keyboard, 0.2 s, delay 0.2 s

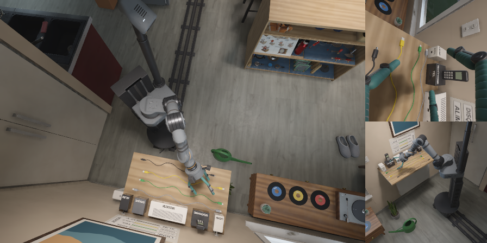R 80 1224 -112, 43 61 -67, 57 -76 -33, 128. Base. Camera 1368, -5 96 26, 100 6 0

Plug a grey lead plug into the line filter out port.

> a1 f1 e1 l1
